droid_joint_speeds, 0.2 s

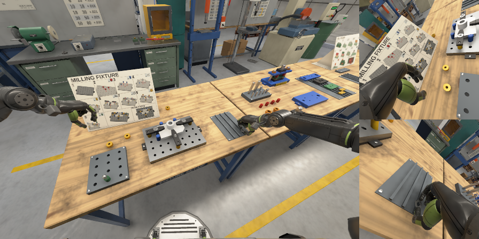R joints 89 62 -118 83 93 -24 0, 546 -374 11, 0 0 -100, 94 35 0, 10, tips 17 28 106, 18 63 108, 6 43 71, -10 40 64, -22 40 57. L joints 112 79 -116 98 99 -49 -10, 487 402 162, -1 0 -100, -91 42 0, 29, tips 15 -25 124, 23 -69 125, 6 -69 126, -10 -40 66, -21 -39 60. Torso joints 462. Base. Head -1 46. Camera 103 -1 572, 69 -1 -72, -2 -100 0

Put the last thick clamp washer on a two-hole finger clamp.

[0.17, 0.09, -0.03, 0.21, -0.29, -0.09, 0.35, 1.00, 0.000, 0.000, 0.000, 0.000, 0.000, 0.000, 0.000, 0.000, -0.012, 0.000, 0.000, -0.012, 0.004, 0.005, -0.007, 0.00, 0.01, 0.00, 0.01, 0.00, 0.00, 0.00, 0.70, 0.000, 0.000, 0.000, 0.000, 0.000, 0.000, 0.000, 0.000, 0.000, 0.000, 0.000, 0.000, 0.000, 0.000, 0.000, 0.000, 0.000, 0.000, 0.00, 0.00, 0.00]
